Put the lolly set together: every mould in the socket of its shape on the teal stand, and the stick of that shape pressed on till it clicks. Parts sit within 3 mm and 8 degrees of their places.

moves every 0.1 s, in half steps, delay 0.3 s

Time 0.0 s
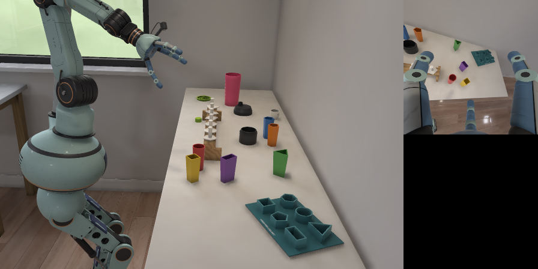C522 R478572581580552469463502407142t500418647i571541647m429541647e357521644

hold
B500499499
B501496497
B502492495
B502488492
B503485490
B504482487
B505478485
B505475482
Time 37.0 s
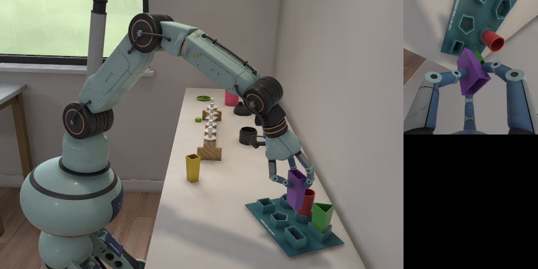C522 R566621472542591501586460531041t500483644i532514646m468514646e470536516

hold
hold
R500520500
R500540500i480497494
R501562502501502502500
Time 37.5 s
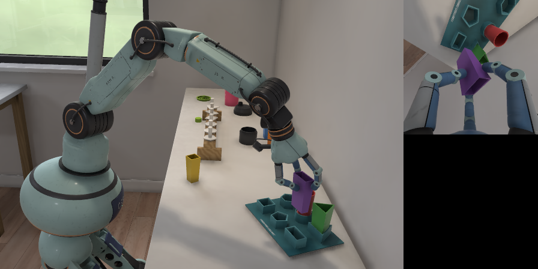C522 R568620468542590503584459535041t500483643i532514646m468514646e472539512

R501574502
R501566502
R500552500i481496494
R499542498
R500538500
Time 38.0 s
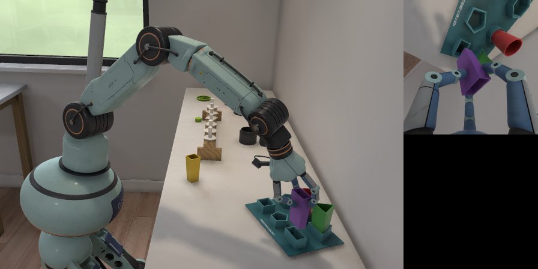C522 R568634468542591503585460534041t500483643i531515646m468514646e475543510

R500536500
R500530500m520497494
R498518501
hold
Rt500503499
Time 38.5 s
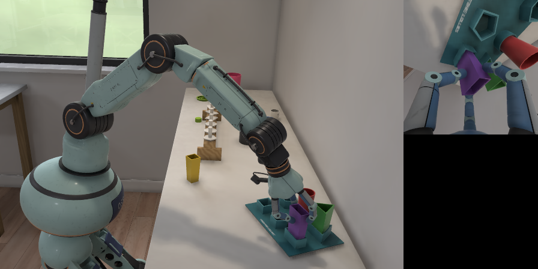C522 R568646468542591503585460534041t500483643i531515646m468514646e478547509

hold
Rt500502499i486496496m514496496
Rt500501499i495499499m505499499
Rt500499500i501501500m499501500
Rt500497500i503502500m498502500
Rt500495500i504502500m496502500
Rt500479502i510508500m490508500
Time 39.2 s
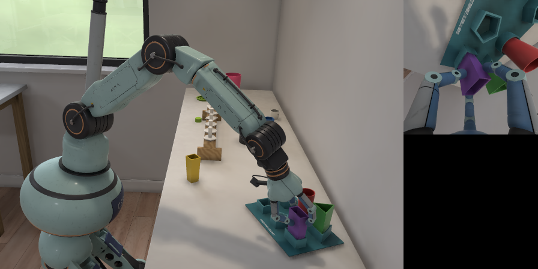C522 R568647468542591503585460534043t500483643i532515646m467515646e479548508

Rt500479503i507507501m492508501
Rt500483502i502504500m497505500
Ri497500500m504500500
Rt500497501
R500496500
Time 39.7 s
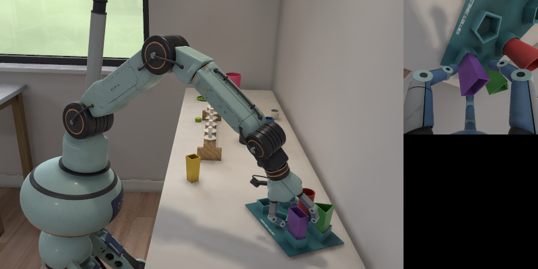C522 R568647468542591503585460534071t500463646i541522647m458522647e479548508

R500482500
R500462500t500501500
R500446506t500505499i495497499m505497499
R500440517500498500500t500501500i498499500m501499500
R505448545500494500500t500499500
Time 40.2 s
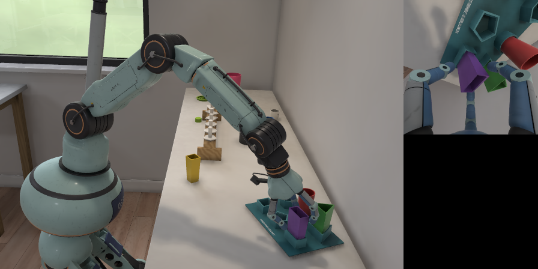C522 R568644468542591503585460534069t500458647i538522646m463521646e478547509

R505464575500492500500
R507482596499490498500
R508492604501488497500
R508498604501488497500
R507500609499488498500
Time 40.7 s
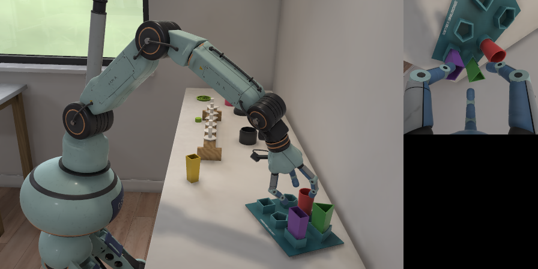C522 R569631480542591504583459538066t500459647i535520646m464520646e474540515

R507500607499488498500
R508500604499490498500
R508498606499490498500
R507500607500488500500
R507500607499488498500
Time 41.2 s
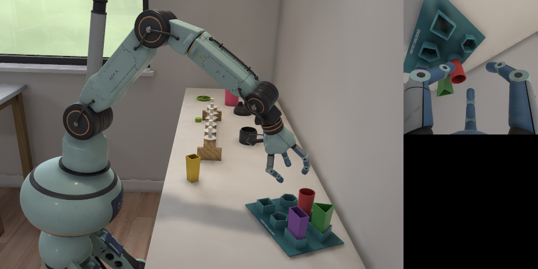C522 R571631510544590508577458547066t500459647i535520646m464520646e471534527

R507500607499488498500
R507498607499488498500
R508500604501488497500
R508500604501488497500
R507500607499488498500
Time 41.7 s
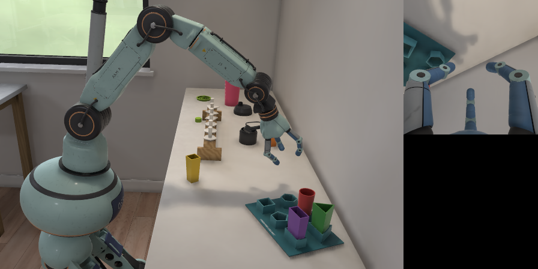C522 R572631539544589512571458556066t500459647i535520646m464520646e470532538

R507500607499488498500
R508500606499488498500
R508498604499490498500
R507500607499490498500
R506500605500488496500
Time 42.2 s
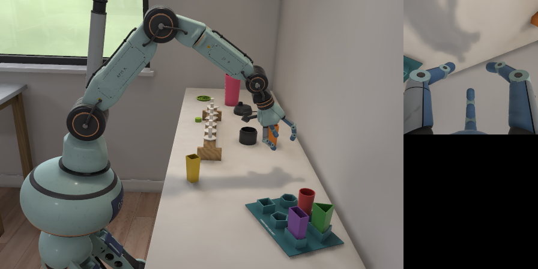C522 R574631569544588516564457564066t500459647i535520646m464520646e472533547

R507500607500488496500
R507500607499490498500
R508500604499490498500
R508500604499488496500
R506500605499488496500
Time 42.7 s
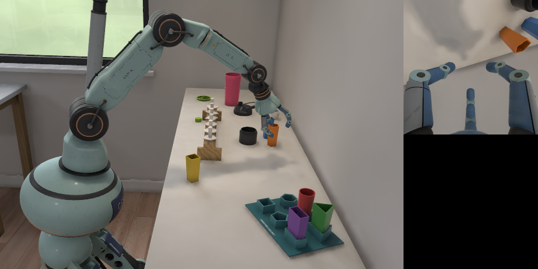C522 R576630598544587519556456571066t500459647i535520646m464520646e475537558

R506500605500488496500
R507500607500488496500
R506500605499490498500
R506502605499490498500
R506506600500490496500
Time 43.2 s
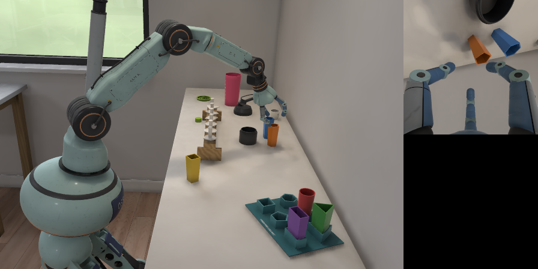C522 R578630628544587523547456577066t500459647i535520646m464520646e479546571

R506512588500490496500
R505522562499492498500
R503526535
R501516515501498497500
R501504504
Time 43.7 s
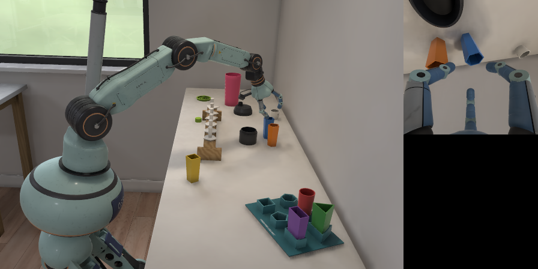C522 R580632654544586526538456581066t500459647i535520646m464520646e483561586

hold
hold
R502504499500496500500
R502508499500490500500
R502518499500486500500
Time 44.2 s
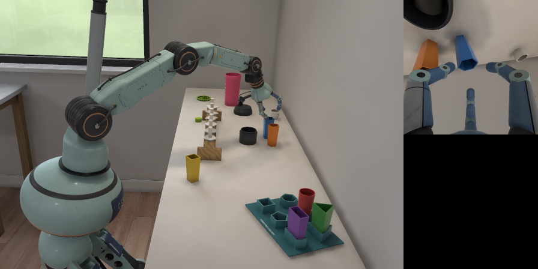C522 R580635657544586526537456582066t500459647i535520646m464520646e484566589

R504526499500482500500
R504538499500486500500
R502548499500492500500t500504500i497498500m503499500
R500546500t500504499i495497499m505498499
R500534500t500503500i497499500m503499500
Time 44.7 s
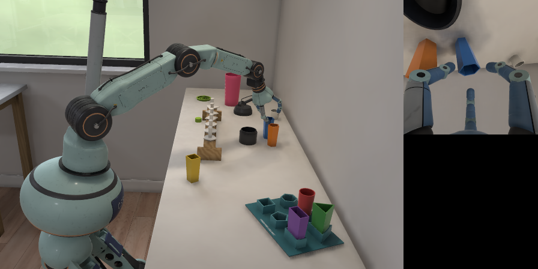C522 R581640657541586531527456586066t500459647i535520646m464520646e486568588

R500518500t500504499i495497499m505497499
Rt500499501i500500501m500500501
Rt500500501
Rt500505501i496498501m504498501
Rt500504500i499499500m502499500
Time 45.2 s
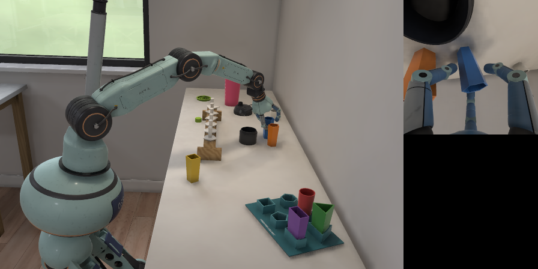C522 R581649657540586532525456586056t500463646i531518646m469518646e487572589

Rt500505498i493496498m507496498
Rt500505500i496497500m504497500
Ri496498500m504498500
Rt500503501i497498501m503498501
Rt500502500i499499500m502499500
Rt500505498i494496498m507496498
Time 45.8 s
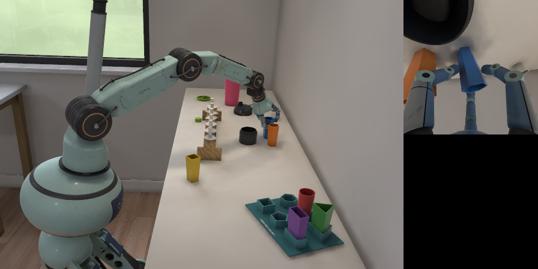C522 R581649657540586532525456586045t500469646i526515646m474515646e487572589

Rt500510496i487493495m513493495
Rt500513495i483491493m516491493
hold
hold
R500480500
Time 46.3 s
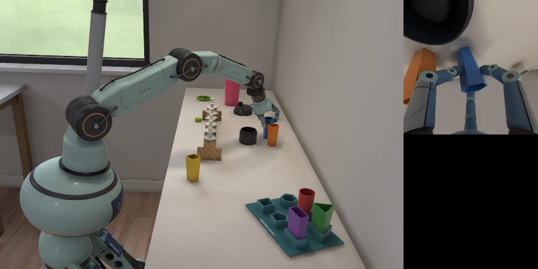C522 R581649657540586532526456586039t500473646i524514646m476514646e487572589

R499456498
R500430494
R501412485501502502500
R499410464501506502500
R496422444500510500500
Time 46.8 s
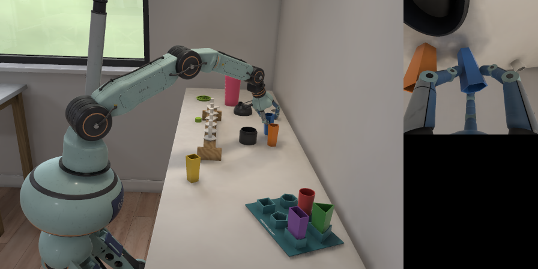C522 R580642657540586532525456586038t500473646i524513646m477513646e487570588

R494450423500512500500
R495474403501516502500
R495490393499518503500
R493496393499518503500
R493498393499518503500
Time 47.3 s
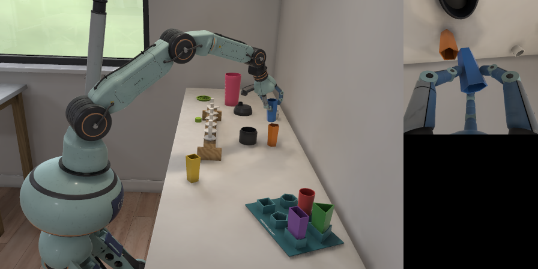C522 R580623642543586529533455583038t500473646i524513646m477513646e482554580

R493498393498518501500
R495498391498520501500
R493498393501520502500
R493498393501518502500
R495498391499518503500i485491493m514493495
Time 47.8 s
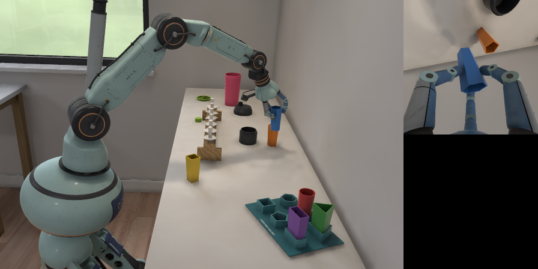C522 R578622612546586521547456576038t500473646i524513646m477513646e476540566

R495496393498518501500
R494498395498518501500
R494498395499520503500
R495498393499520503500
R495498391498520501500
